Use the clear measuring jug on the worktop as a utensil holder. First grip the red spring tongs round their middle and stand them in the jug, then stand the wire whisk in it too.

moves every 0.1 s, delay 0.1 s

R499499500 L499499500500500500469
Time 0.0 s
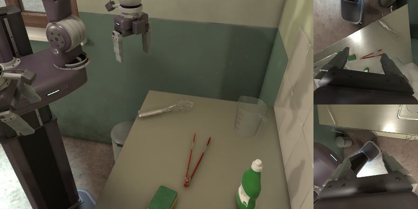C537 R418615389523593527510525404094e364512400 L481602450500600501577500564094e425510468

L505506495501503500500
L514515488503507500500
R500500500 L522524481505511501500
L528530477506513501500
L531534475506515501500
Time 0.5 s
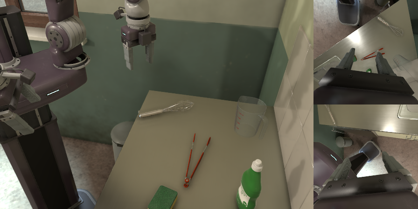C537 R418615389524593527510525404094e364512400 L489611443498600507585498553063e440512461

L531535475506515500500
L529536475506515500500
L529536476506516500500
L529537478506516500500
L529538478506516500500
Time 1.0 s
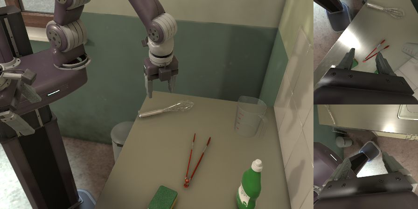C537 R418615389523593527510525404094e364512400 L506630430499598520596495527063e464525444

L528538479506515500500
L528540479506515500500
L527541481505516500500
L527542483505516500500
L526543485506516499500
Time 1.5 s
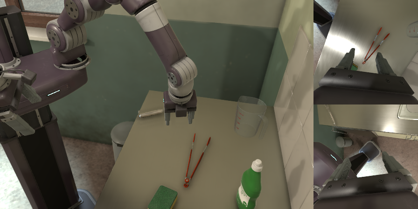C537 R418615388523593527510525404094e363512400 L521651420504595530600496499063e479547430

L524545487506516499500
L521546491506516500500
L518547495506515500500
L514544499505514500500
L510537502504512499500
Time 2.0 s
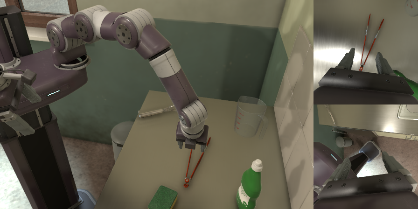C537 R418615388523593527510525404094e363512400 L532675416511592539596500472063e486573422

L505525503503508499500
L501510502501504499500
hold
hold
L499499500
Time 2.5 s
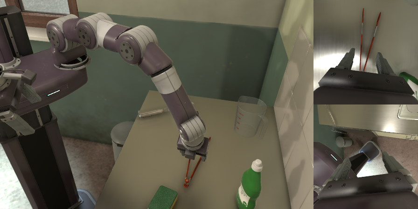C537 R418615389523593527510525404094e363512400 L533682417515591540594500465063e487579421

hold
hold
L499498500
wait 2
L499501501
L500512504
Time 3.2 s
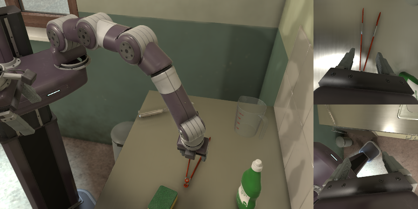C537 R418615389523593527510525404094e363512400 L533682417515591540594500465063e487579421

L501524506
L501529507
L502527507
L501520506
L500514504
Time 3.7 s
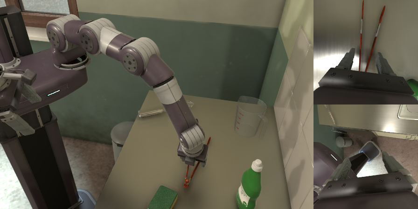C537 R418615388523593527510525404094e363512400 L534695420514591540594500465063e489591422

L499508502
L499504501
L499505501500500500460
L499505501500500500460
L500506501500500500460
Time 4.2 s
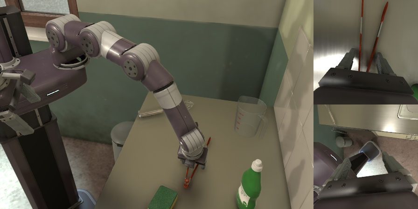C537 R417615389524593527510525404094e364512400 L534697420515590540594500465040e489593423

L501506502500500500475
hold
hold
hold
hold
L500494502499499499500
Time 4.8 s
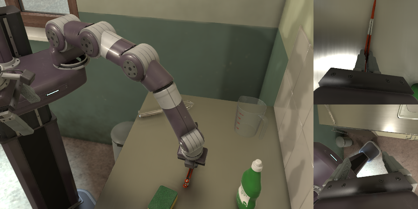C537 R417615388524593527510525404094e364512400 L534697420515590540594500465012e489593423

L501481502497497498500
L503468501493493495500
L502463502490489493500
L503462503489488492500
L504463503489488492500
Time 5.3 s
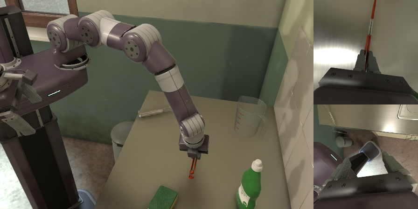C537 R418615389523593527510525404094e363512400 L536683421519594530597487479011e489574426

L507464503489487492500
L509465504488487493500
L510466505488487493500
L511467506488487493500
L512467507488487493500
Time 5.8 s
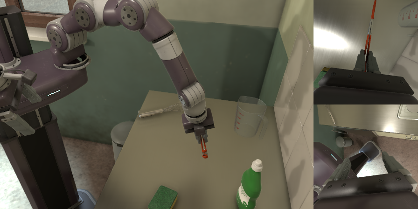C537 R418615388523593527510525404094e364512400 L541666423527595514596472507011e487556435

L512467508488487494500
L513468509488487494500
L515470509488488494500
L517470511488487494500
L518471512488487495500
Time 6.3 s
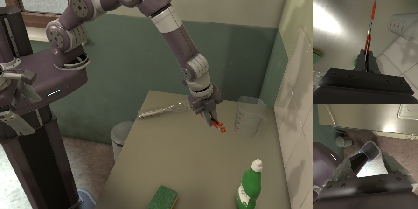C537 R418615389523593527510525404094e364512400 L549650428536593500587466536011e484545445

L519472513488487495500
L520472513487488494500
L520473514488488494500
L522473515488487494500
L524475517490486494500
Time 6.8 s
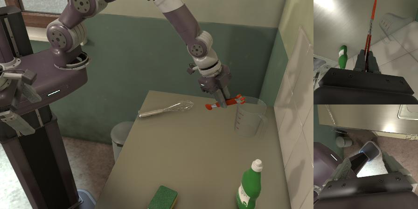C537 R418615389523593527510525404094e364512400 L561636435546588489572470562011e483539453

L525477518491485493500
L526478519491484493500
L526480521491484493500
L527482521492485492500
L528484522492485492500
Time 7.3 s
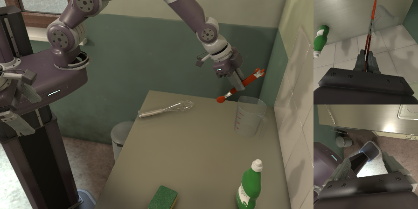C537 R418615389523593527510525404094e364512400 L575626445560580491548474584011e484539459

L529485523491486492500
L529487523490486492500
L530489523490486492500
L530491524490486491500
L530494524490486491500
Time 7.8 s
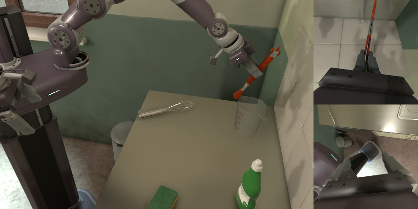C537 R418615389523593527510525404094e364512400 L591621457572569495521485597011e490545464

L531496524490486491500
L529498524490488491500
L525499521491490492500
L514500513495494495500
L504499505
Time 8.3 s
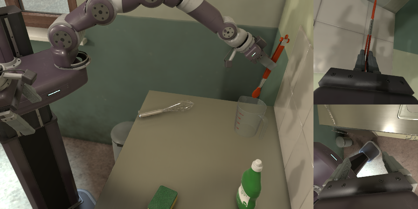C537 R418615389523593527510525404094e363512400 L606621467581559499501500600011e496556468

L498497501500499499500
hold
hold
L498512498
Re501499500 L498525497500500500500e503522498
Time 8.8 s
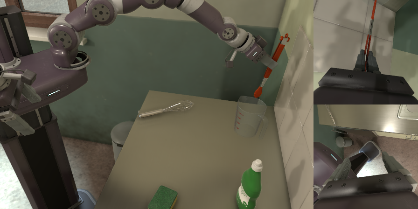C537 R418615389523593527510525404094e364512400 L606622468581558500501500600011e496557468

Re501499500 L497535497e500534498
Re501499500 L496539497e498541499
Re501498500 L496542498e499545499
Re501498499 L497542499e500545499
Re501498499 L497541500e500543500
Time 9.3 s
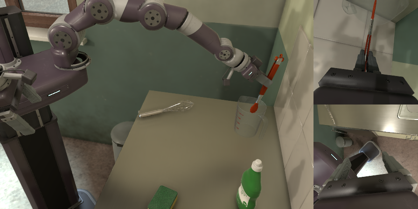C537 R418615389523593527510525404094e364512400 L605643467581558499501500600011e496577468

L498536500
L498529500
L498523500e501524500
L497516500e502516500
Re499501501 L497510500e501511500
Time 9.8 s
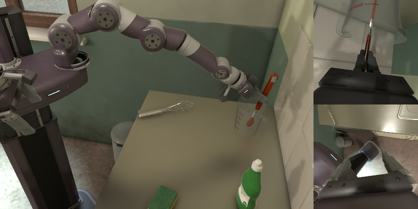C537 R418615389523593527510525404094e364512400 L605659467581558499501500600011e496593468

L498505500e501506500
Le501502500
hold
hold
hold
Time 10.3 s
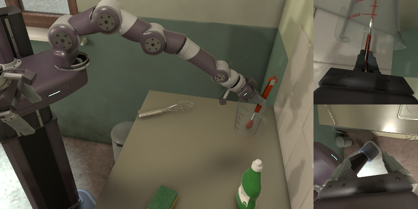C537 R418615389523593527510525404094e364512400 L605660467581558499501500600011e496594468

hold
L497498500
L497497500e499498500
Le501496500
hold
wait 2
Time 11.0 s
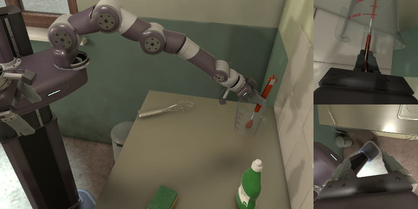C537 R418615389523593527510525404094e364511400 L605660467581558499501500600011e496594468

L498498500500500500539
L496497500
L487492500
L476486501
L465482502
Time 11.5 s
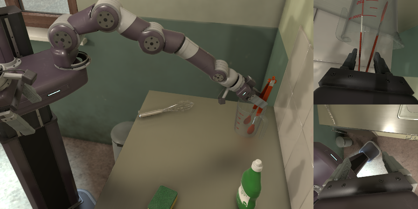C537 R418615389523593527510525404094e364511400 L602659467581558499501500600050e491591468

L457481504
L450483506499499502500
L448487507499498503500
L456492507499498504500
Re500500501 L464495506499498504500e481473502
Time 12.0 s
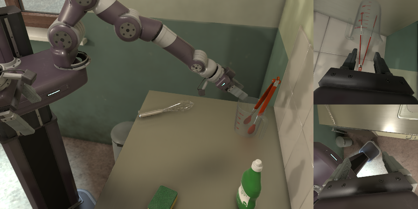C537 R418615389523593527510525404094e364512400 L579650469580560500499501600050e471580469

Re500501500 L468496506499498503500e488468502
Re500501500 L463495507500497504500e487464502
Re500501500 L453494509500497505500e482461502
Re499501500 L446494511499497506500e478461503
Re499501502 L443496512499496506500e479463504
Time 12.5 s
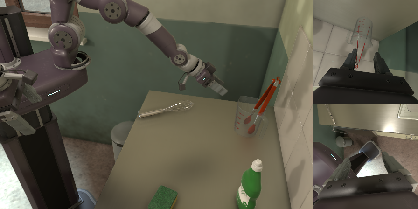C537 R418615389523593527510525404094e364512400 L559648472576565502495502600050e462561470

Re499501502 L443498513499496507500e481465504
Re499501502 L444500514499496507500e483467504
Re502498499 L445501514500496508500
L444502514500495508500
L444504514500495509500
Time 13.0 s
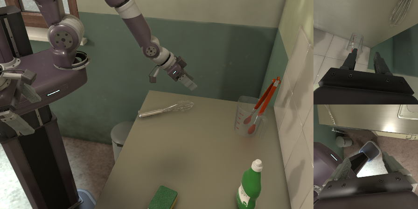C537 R418615389523593527510525404094e364511400 L530647479568573506488503599050e451546472

L444507515500495509500
L445511516500495509500
L446516517500495510500
L450524517500496510500
L458534515500496510500
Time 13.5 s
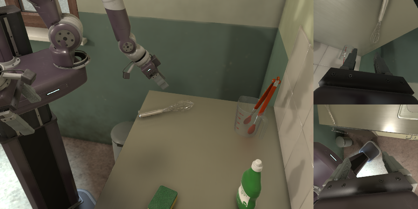C537 R418615389523593527510525404094e364511400 L502653486555583510480501598050e449540475

L469543513499496510500
L482548510498496510500
L492547507498497509500
L497542504499498508500
L499528502499498506500
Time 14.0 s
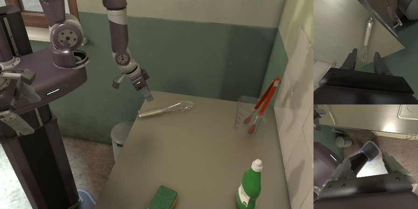C537 R418615389524593527510525404094e364511400 L491676491540591510474501597050e461556483

L499512500500499503500
hold
hold
hold
hold
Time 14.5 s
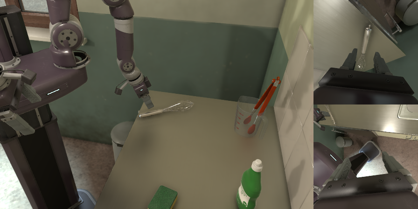C537 R418615389523593527510525404094e364511400 L491681491536593510473500596050e463558483

hold
L501500500
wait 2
L500499500
hold
L500501499
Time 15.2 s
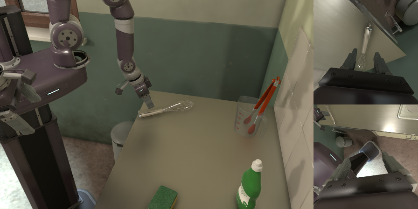C537 R418615389523593527510525404094e364511400 L492681492536593510473500596050e463559483

L502512499e513512503
L504524499e524523506
Re499501501 L505528500e523527506
L505525500
L503519500
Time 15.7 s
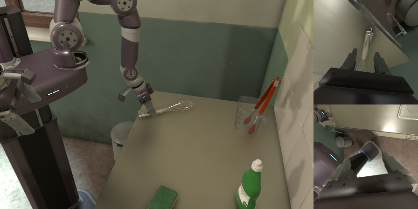C537 R418615389523593527510525404094e364512400 L494692492536593510473500596050e472569485

L501514499500499500500
L500508500
L500503500
L499501500
hold
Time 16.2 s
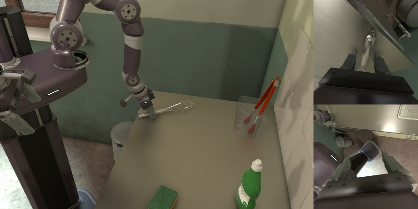C537 R418615389523593527510525404094e364512400 L495697492536593511472500596050e473574485

hold
L499499500500500500460
L499499500500500500460
L500499500500500500467
hold
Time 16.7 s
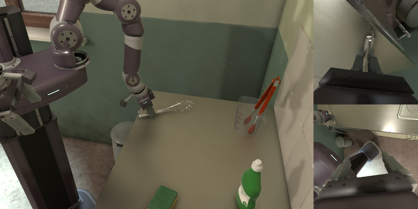C537 R418615389523593527510525404094e364512400 L495697492536593511472500596018e473574485

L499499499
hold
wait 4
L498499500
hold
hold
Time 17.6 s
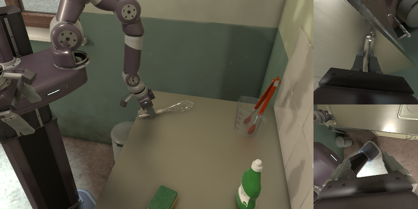C537 R418615389523593527510525404094e364512400 L494697492536593511472500596018e473574485

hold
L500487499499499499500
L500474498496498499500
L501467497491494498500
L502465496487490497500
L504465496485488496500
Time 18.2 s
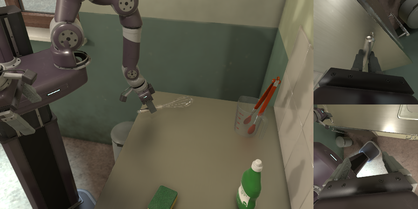C537 R418615389523593527510525404094e364512400 L495687491537593505467508594019e470562487

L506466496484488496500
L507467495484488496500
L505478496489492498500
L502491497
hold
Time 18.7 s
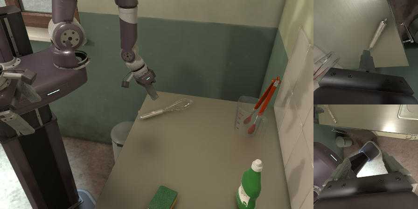C537 R418615389523593527510525404094e364512400 L498672489543590492452531582000e467551491

hold
L499501500501500500540
L496509500507502502540
L493517499513505504540
L492521499515506504520
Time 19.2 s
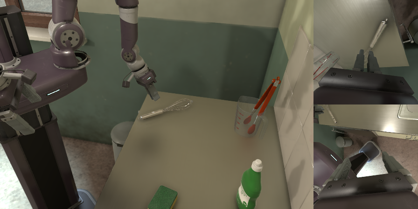C537 R418615389523593527510525404094e364512400 L498675489541591496453525585040e468554487

L492523499515506504500
L493525500514505504500
L495527501511504504500
L498526501506502502500
L501525501
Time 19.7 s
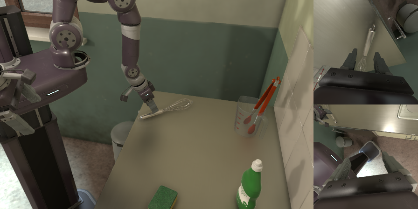C537 R418615389523593527510525404094e364512400 L495689489534593514460501592050e472567480

L502519501
L501513501
L500507501
L500504500
hold
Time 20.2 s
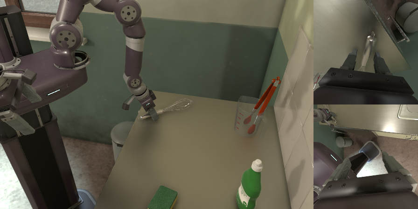C537 R418615389523593527510525404094e364512400 L496697490534593515460500592050e474574481

hold
L500500500500501500460
L500501500500501500460
L500501500500500500460
L499501500500499500481
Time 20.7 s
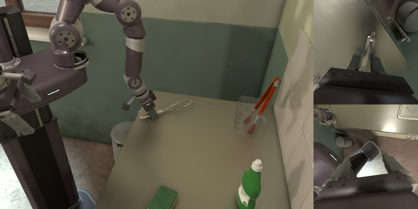C537 R418615388523593527510525404094e364512400 L496697490535593515461500592018e475574481

hold
hold
hold
hold
L499488500499499499500
L500476500496498499500
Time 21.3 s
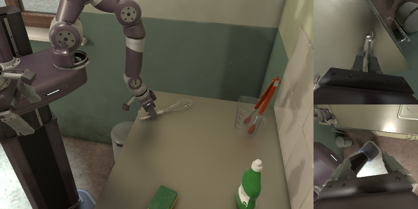C537 R418615389523593527510525404094e364512400 L496695490535593514460501592018e474573480

L502468498492494497500
L502466497487490496500
L504465496485488495500
L505465496484488495500
L507466495484489495500
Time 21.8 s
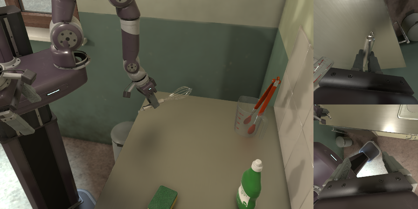C537 R418615389523593527510525404094e364512400 L498678488540592501446523581018e468556485

L509466494484489495500
L510466494484488494500
L511466493484488494500
L512467493484488494500
L513467493484489495500
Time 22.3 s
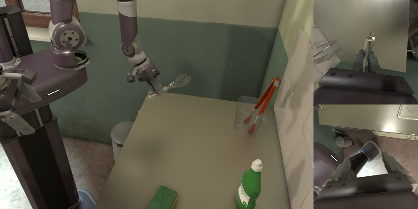C537 R418615389523593527510525404094e364512400 L504661485550585486435548559018e465543488

L515467493484489494500
L516468492484489494500
L517468492484488494500
L518468491484488495500
L519470491484489494500
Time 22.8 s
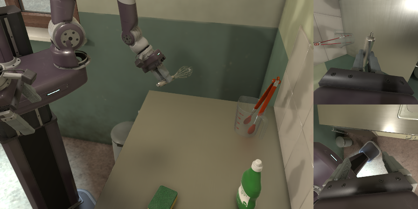C537 R418615389523593527510525404094e364512400 L513645481562575476431567528018e462534488

L520470491484489494500
L521471491484488494500
L521472491484488494500
L522473491484489494500
L523474491485489494500
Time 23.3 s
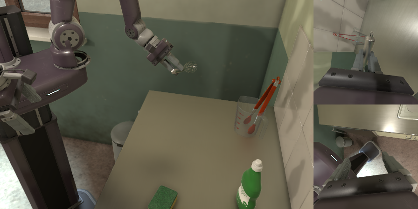C537 R418615389523593527510525404094e364512400 L524630477575560471436576493018e461530485

L525475490485489494500
L525476490485489494500
L526477490484488494500
L526478491485488494500
L527480490485488495500
